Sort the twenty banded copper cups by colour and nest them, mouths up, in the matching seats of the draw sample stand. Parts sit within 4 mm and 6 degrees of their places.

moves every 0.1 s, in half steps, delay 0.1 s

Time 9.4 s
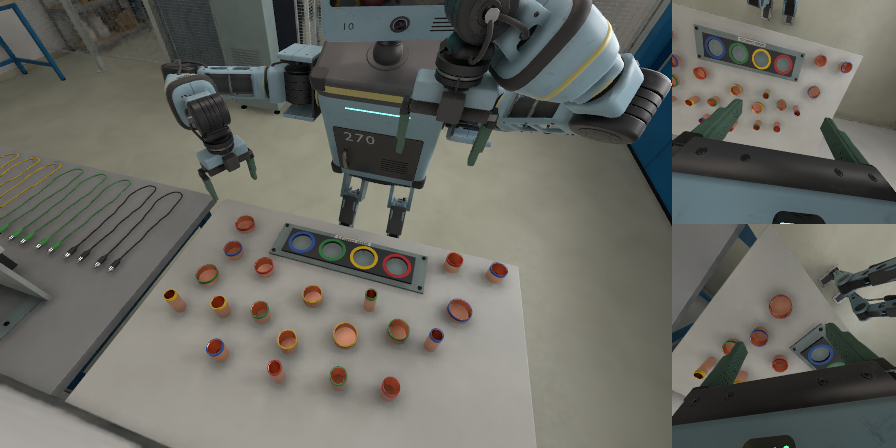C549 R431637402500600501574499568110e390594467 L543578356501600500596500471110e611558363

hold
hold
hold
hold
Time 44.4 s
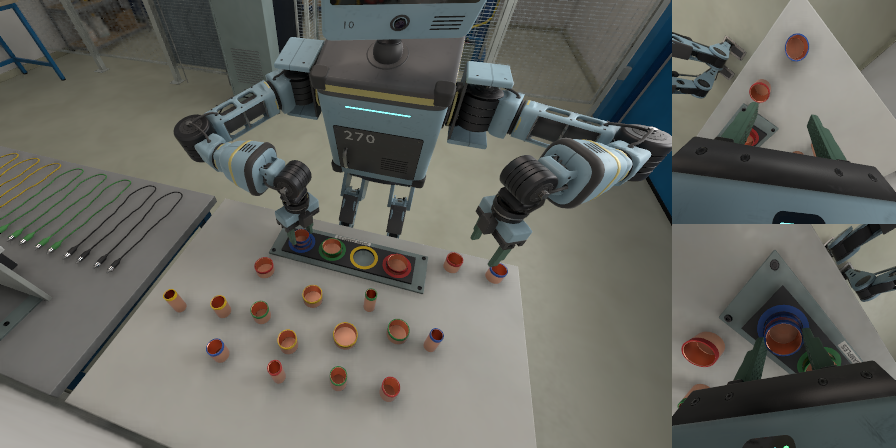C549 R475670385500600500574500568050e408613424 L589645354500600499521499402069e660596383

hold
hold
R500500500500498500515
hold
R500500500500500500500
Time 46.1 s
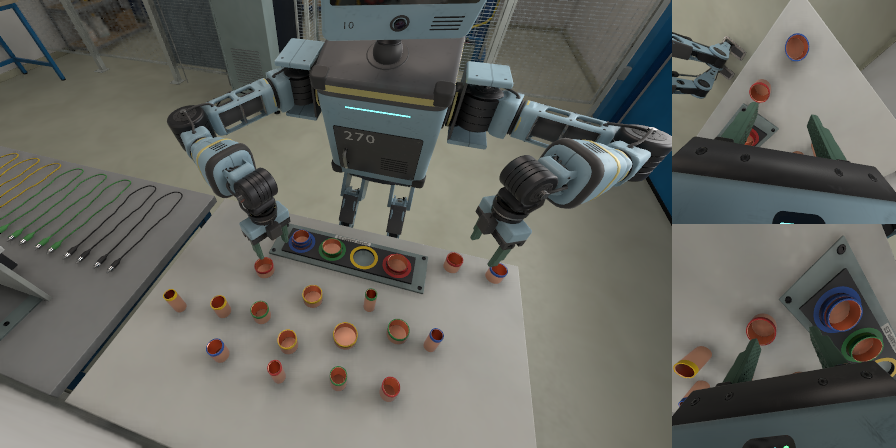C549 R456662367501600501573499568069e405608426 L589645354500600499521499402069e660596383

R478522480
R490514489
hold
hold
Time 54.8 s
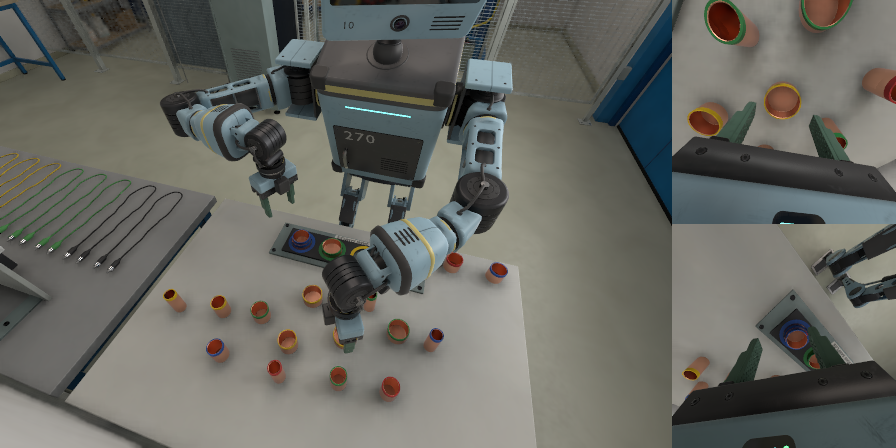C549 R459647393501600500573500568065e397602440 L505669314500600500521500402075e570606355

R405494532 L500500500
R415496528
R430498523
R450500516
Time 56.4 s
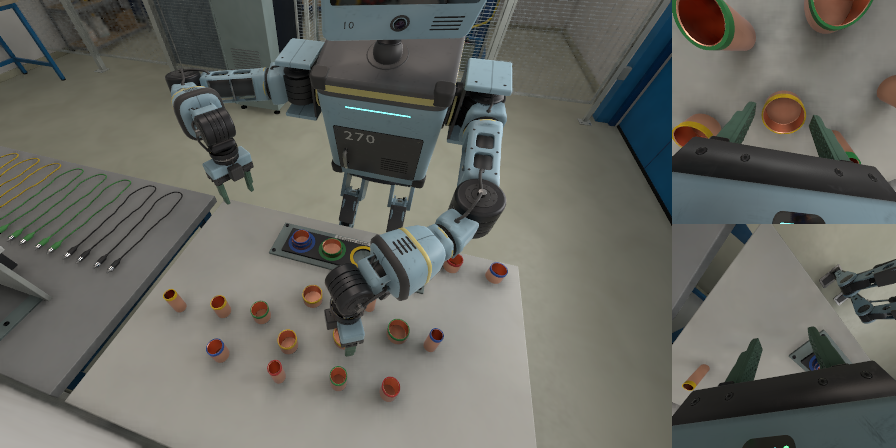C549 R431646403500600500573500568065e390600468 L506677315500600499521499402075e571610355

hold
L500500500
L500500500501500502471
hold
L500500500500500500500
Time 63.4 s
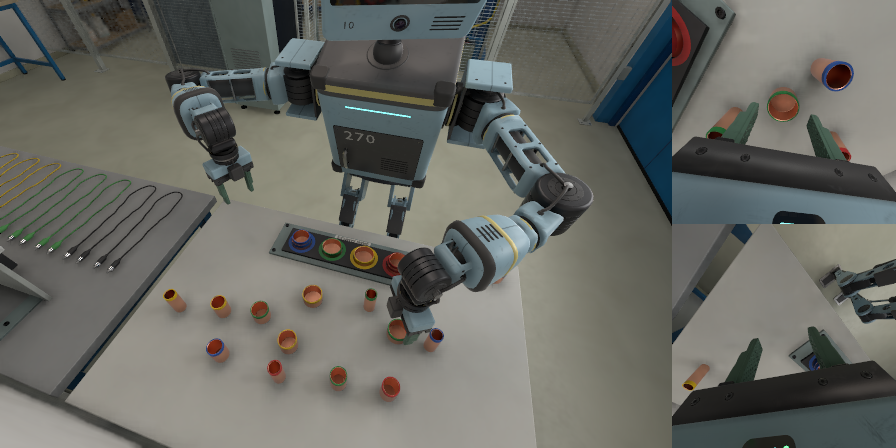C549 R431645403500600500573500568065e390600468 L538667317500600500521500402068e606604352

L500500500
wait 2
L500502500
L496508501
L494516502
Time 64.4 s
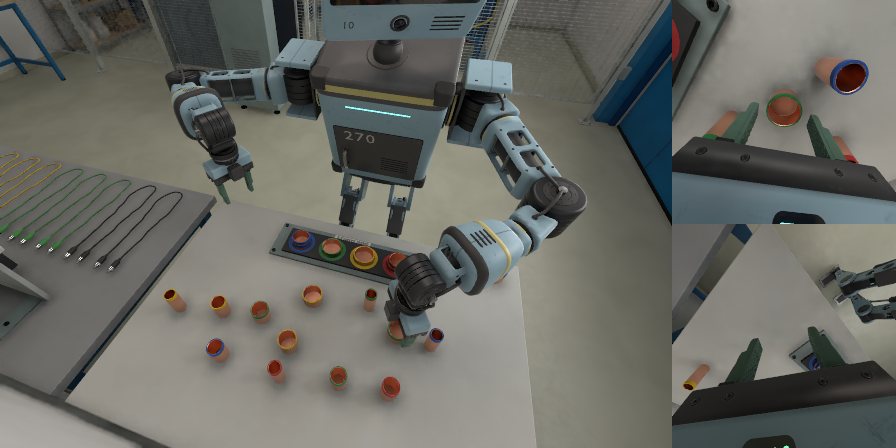C549 R431646403500600500573500568065e390600468 L537671317500600500521500402068e605607352

L500510500
hold
hold
L500500500500500500471
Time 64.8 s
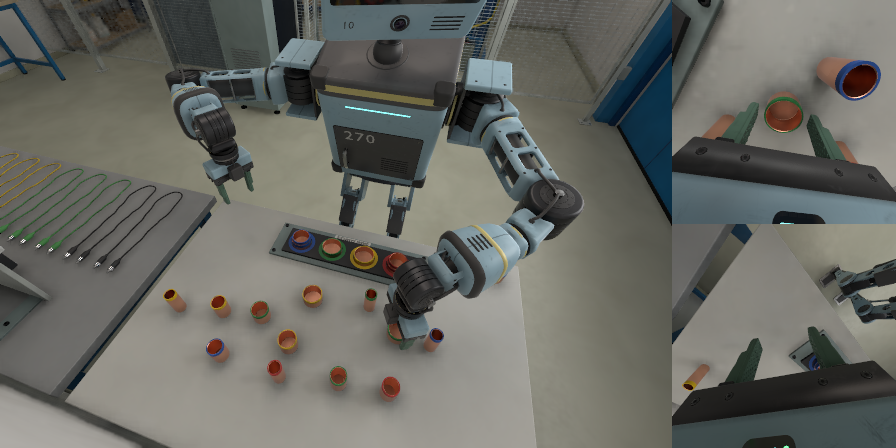C549 R431645403500600500573500568065e390600468 L537675317500600500521500402068e605608352

hold
hold
hold
hold
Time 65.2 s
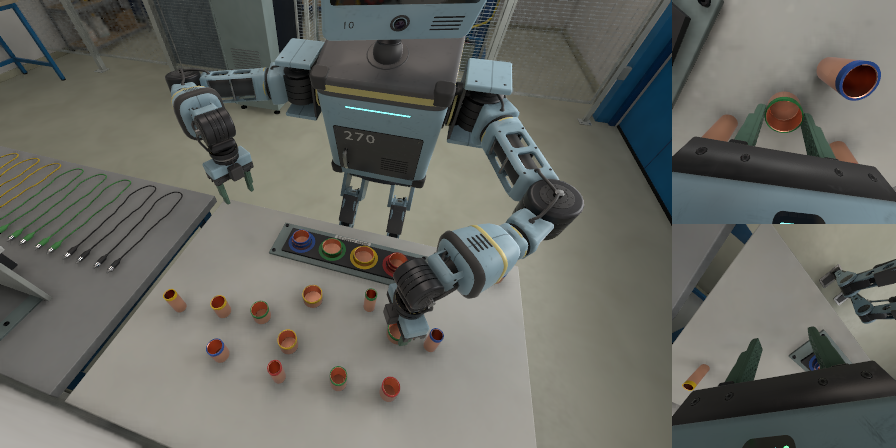C549 R431645403500600500573500568065e390600468 L537675317500600500521500402050e605608352

hold
L500486500
L499468503
L496442506e506466498
L490420514e503456497
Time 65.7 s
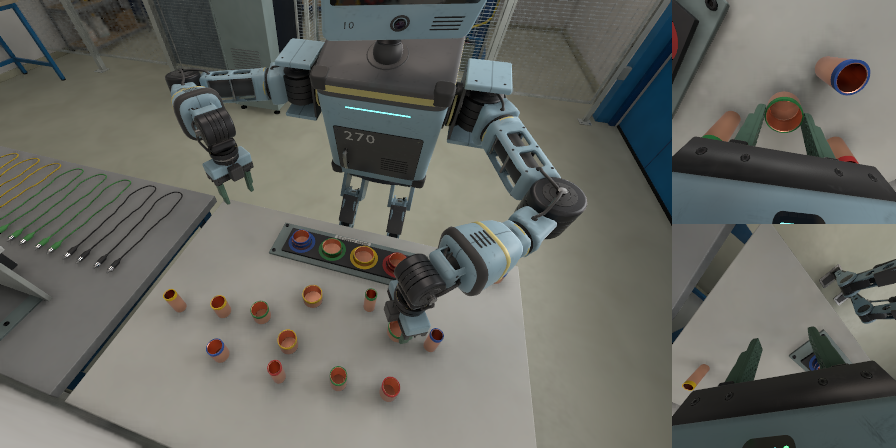C549 R431646403500600500573499568065e390600468 L537670317500600500521500402050e605607352

L481410530e499456498
L470416547e491460499
L456432562e482466498
L449452576e473476497
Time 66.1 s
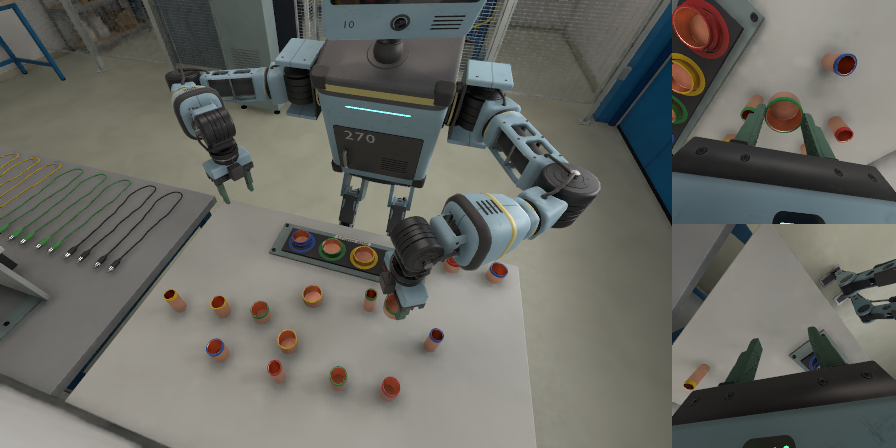C549 R431645403500600500573500568065e390600468 L534654323500600499521500402050e605597352

L445474583e464488496
L442490587e456494497
R500500500 L441508589e450502497
L440516587e446506498
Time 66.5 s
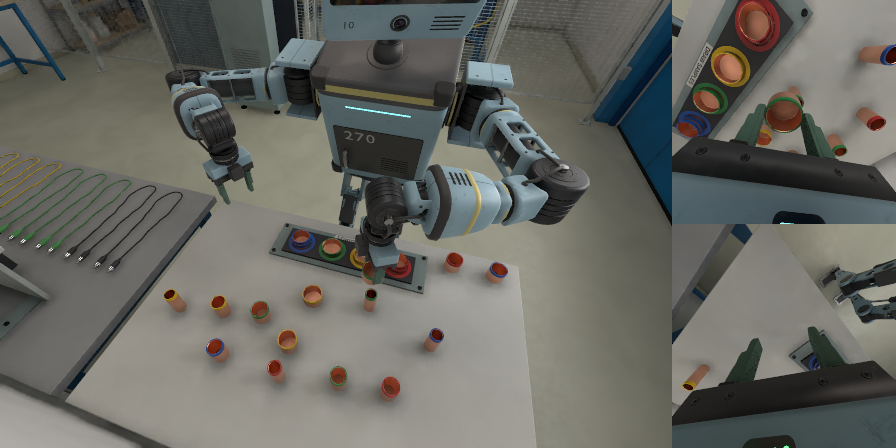C549 R431645403500600500573500568065e390600468 L520648343500600499521499402050e598594351

L442526587e441512500
L443532584e437516503
L444538582e434520507
L445542579502500499500e433524509
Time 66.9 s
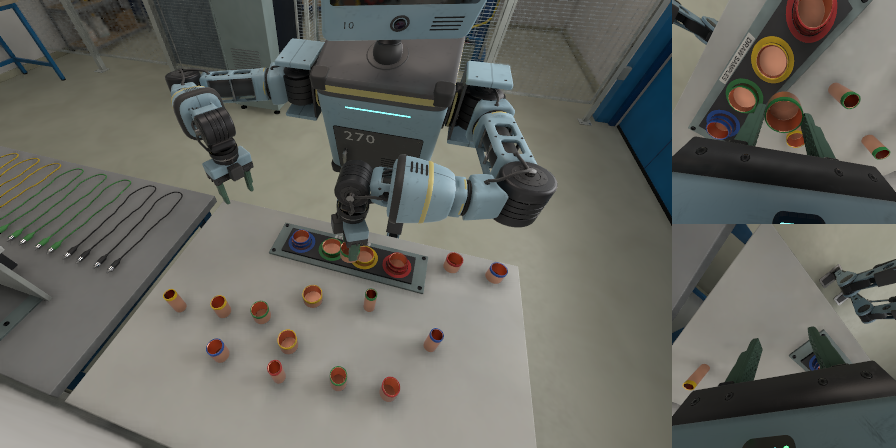C549 R431645403500600500573500568065e390600468 L508654362500600499521499402050e586596351

L452542568e440524511
L463538556
L477526536
L488520519
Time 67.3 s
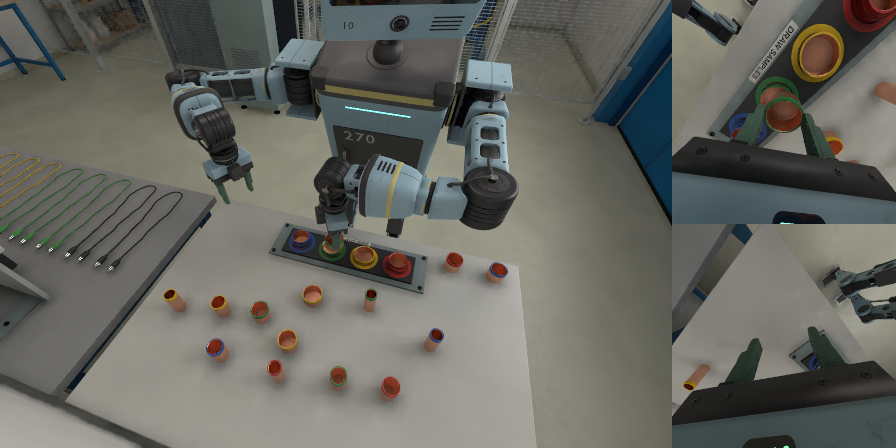C549 R431645403500600500573500568065e390600468 L498662376500600500521500402050e573601354

L494510508
hold
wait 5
L500502500
L500506500
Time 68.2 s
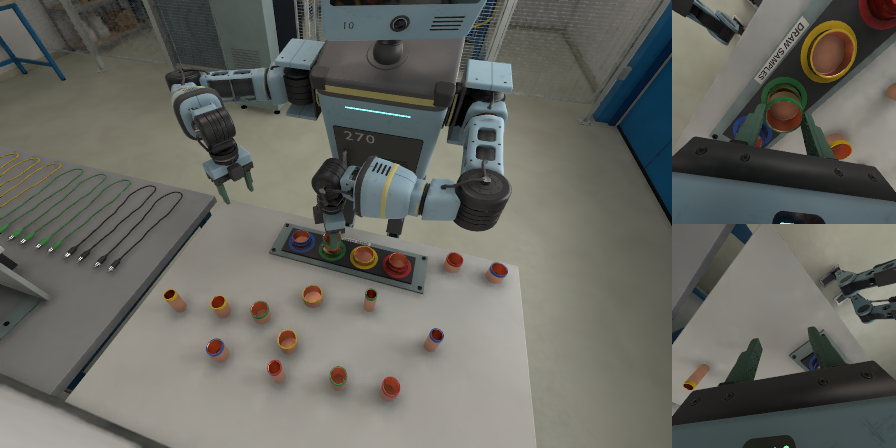C549 R431645403500600500573500568065e390600468 L497664377500600500521500402050e570603355

L500510500
L500512500
L501512502
L501510502
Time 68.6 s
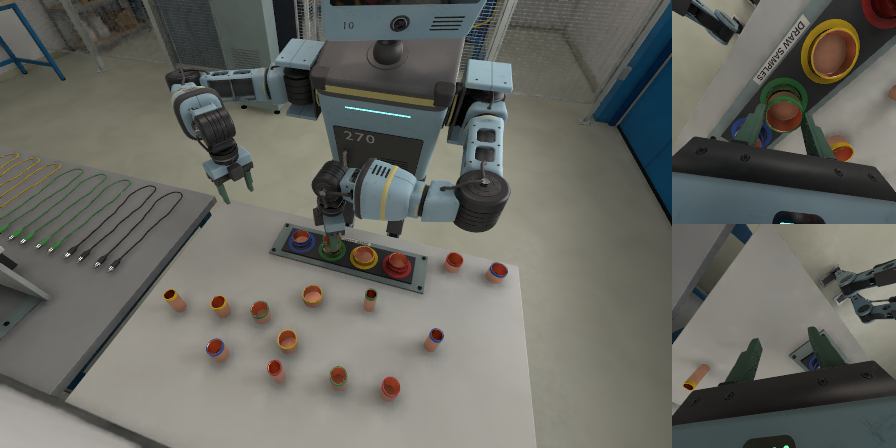C549 R431645403500600500573500568065e390600468 L497666377500600500521500402050e570604355

L500510500
L500510500
L500510500
L500510500
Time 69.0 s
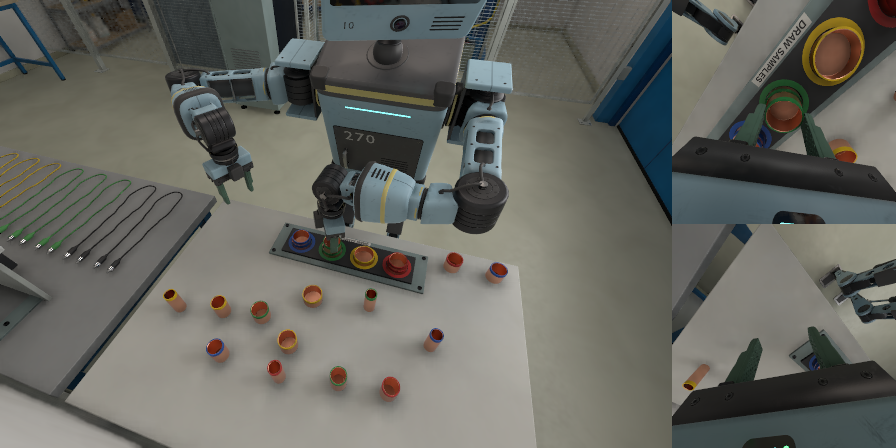C549 R431645403500600500573500568065e390600468 L497669378500600500521500402050e570606355

L500510500
L500510500
L500510500
hold
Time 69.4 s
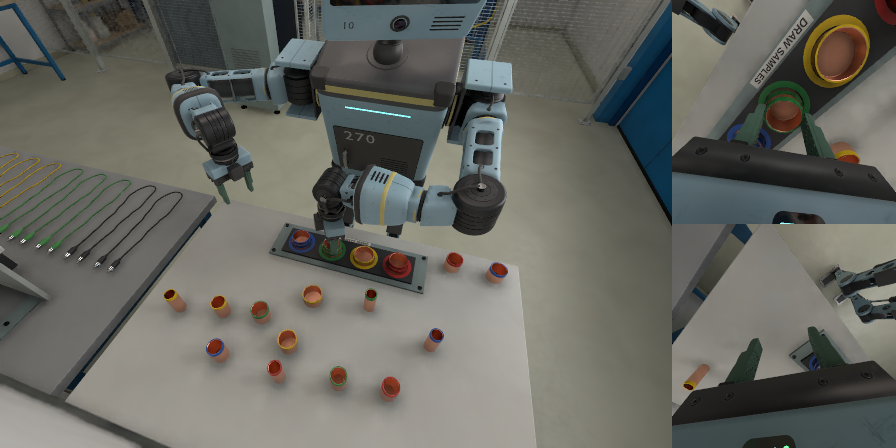C549 R431645403500600500573500568065e390600468 L497671377500600500521500402050e570607355

hold
L500500500500500500515
hold
hold
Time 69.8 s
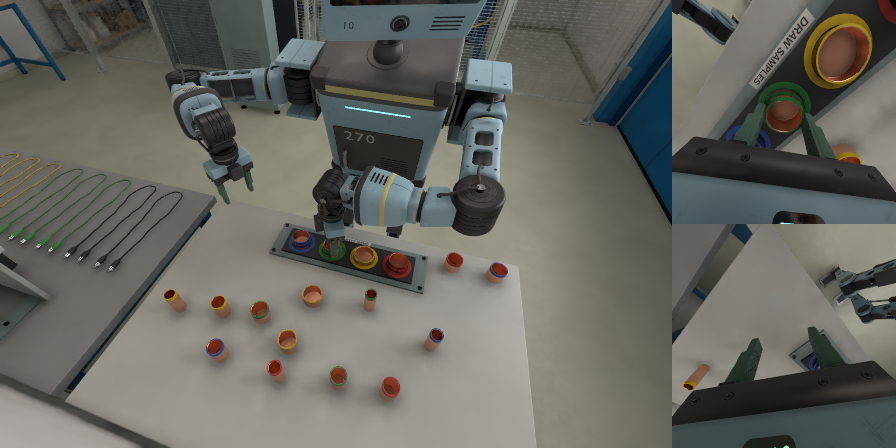C549 R431645403500600500573500568065e390600468 L497672378500600500521500402058e570608355

hold
hold
L499490498
L499476498
L495464485
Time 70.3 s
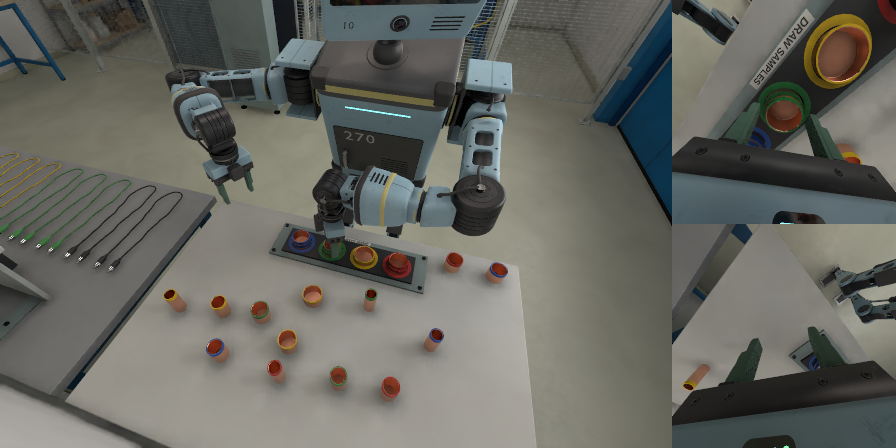C549 R431645403500600500573500568065e390600468 L497671377500600500521500402065e570607355

L490458465500500500504
L482466437e497474499
L473484412e492484503
L468498399e481496507
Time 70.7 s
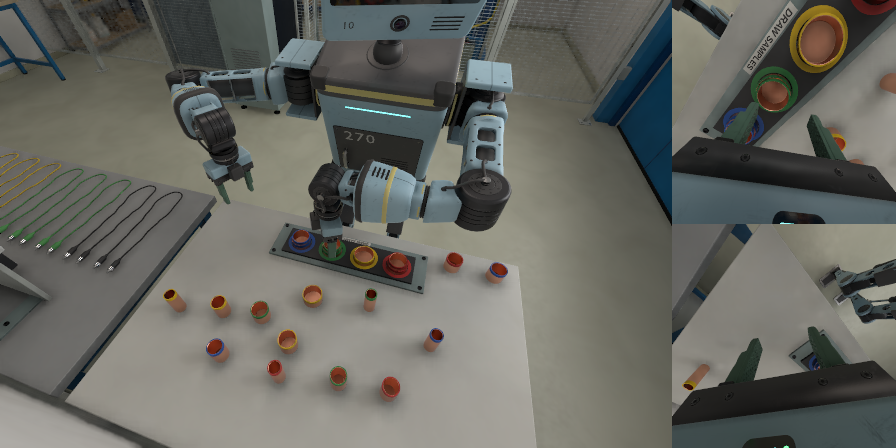C549 R431645403500600500573500568065e390600468 L495663370500600500521500402069e570602355

L467504395e472502510
L471510406498500501500e468506511
L474512420e467508514
L482514443e472508512
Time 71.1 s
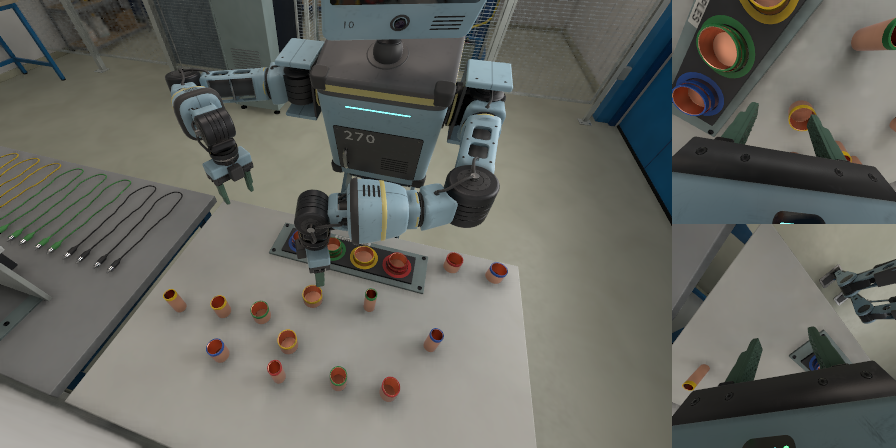C549 R431646403500600500573500568065e390600468 L489664351500600501521500402069e564603357

L490516465
L495512485
hold
hold
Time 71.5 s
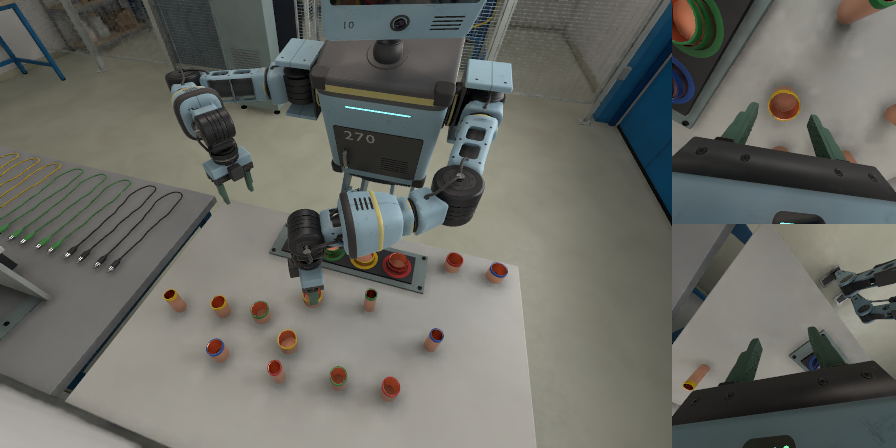C549 R431645403500600500573500568065e390600468 L485667340500600500521500402069e560604359

hold
hold
L500508500
L500518500
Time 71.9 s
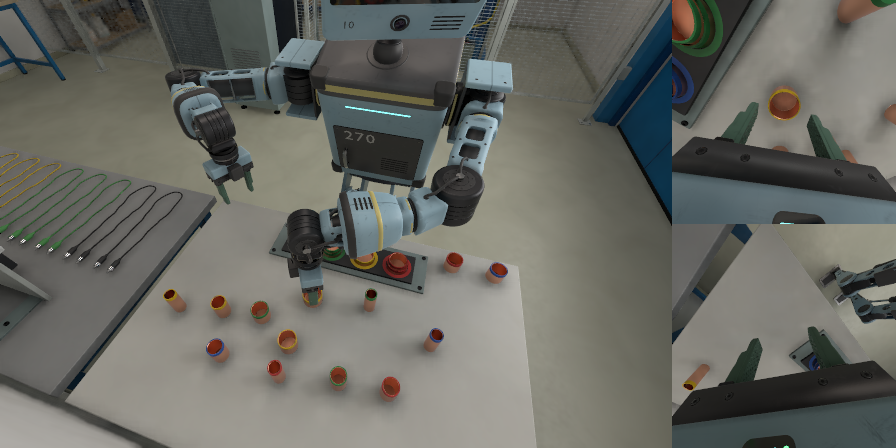C549 R431645403500600500573500568065e390600468 L485667340500600500521500402069e560604359

L500528500
L500532500
L500528500
L500518500
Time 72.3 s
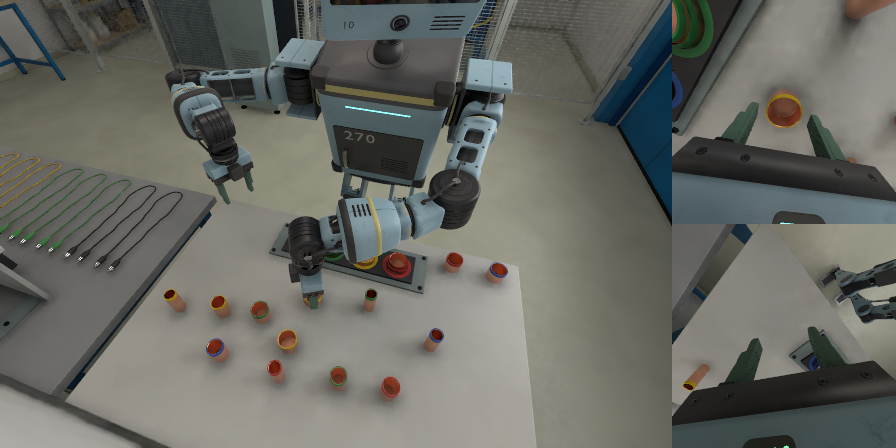C549 R431645403500600500573500568065e390600468 L485673340500600500521500402069e559607359

L500510500
hold
hold
L500500500500500500471
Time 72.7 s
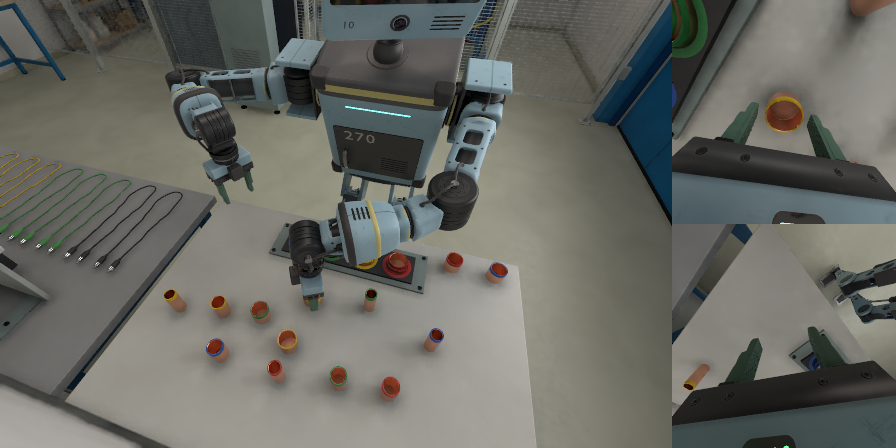C549 R431645403500600500573500568065e390600468 L485675340500600500521500402069e559609360

hold
hold
hold
hold
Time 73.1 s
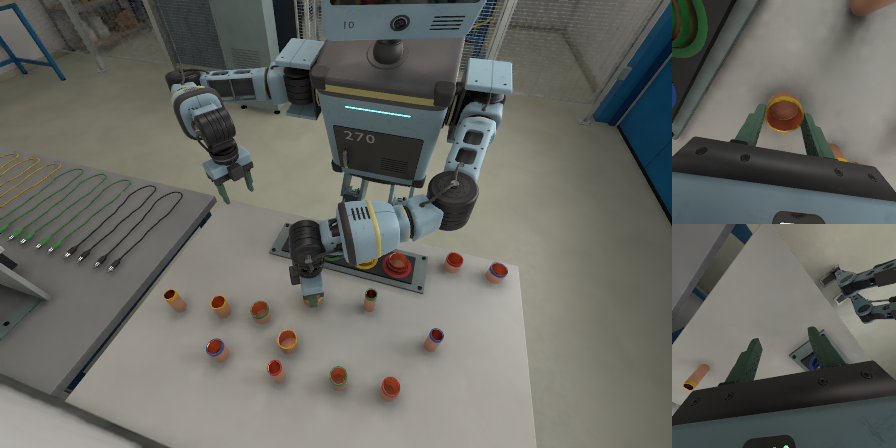C549 R431645403500600500573500568065e390600468 L485675340500600500521500402049e559609360

hold
L503486503
L510472509
L531458527
L554452549e568468471
L572458564e584470472
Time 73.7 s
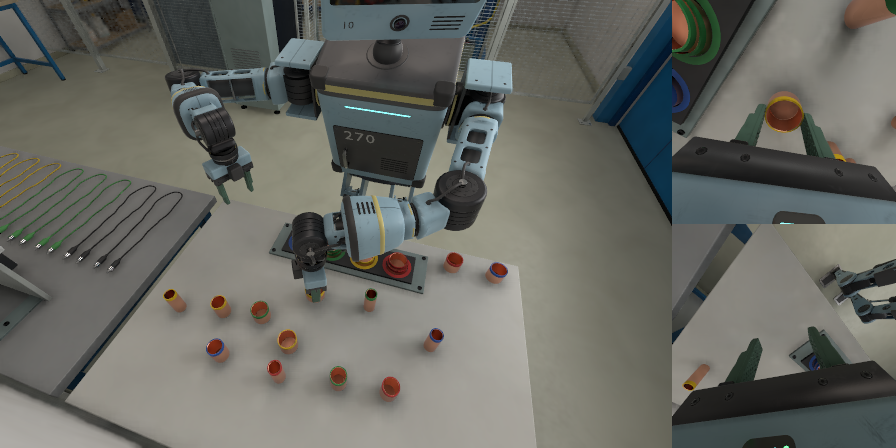C549 R431646403501600500573499568065e390600468 L488670343500600499521499402049e564606357

L581472573e586480478
L585484576e584488485
L585492576e577494489
L576498570e566498493
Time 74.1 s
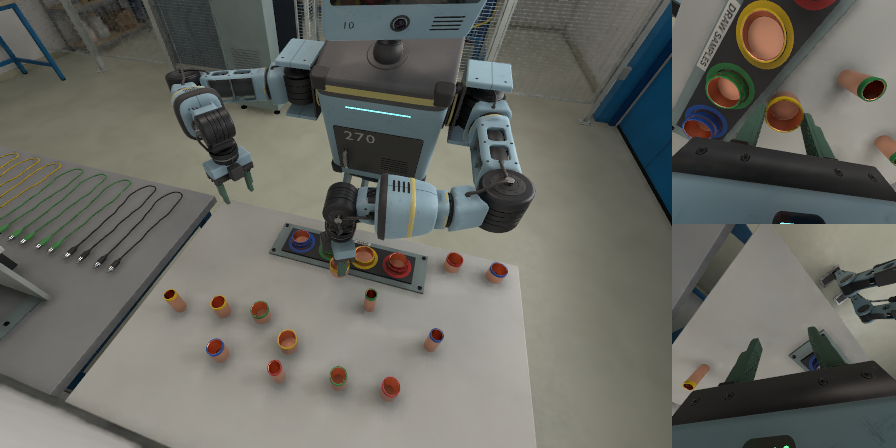C549 R431645403501600500573499568065e390600468 L505663357499600499521499402049e582601352

L566506559e552504498
L544508540e536504500
L525510523
L510508511502500499500
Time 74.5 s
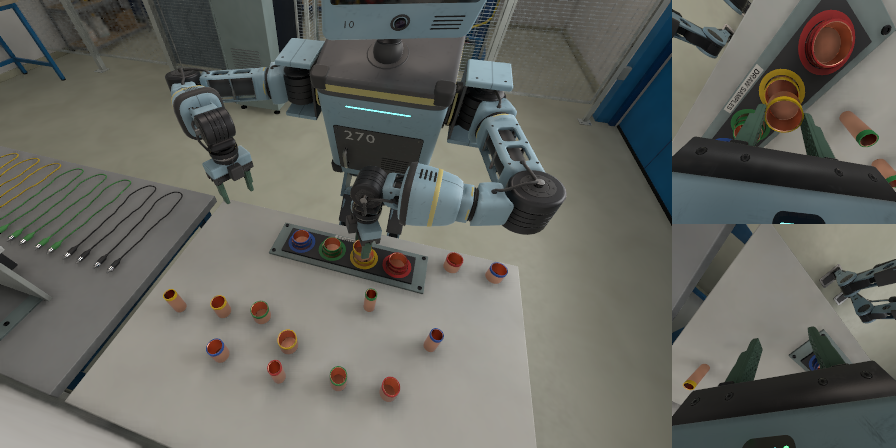C549 R431645403500600500573500568065e390600468 L518663369499600499521499402049e593602351

L503502503
hold
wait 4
L500500500
L500506500
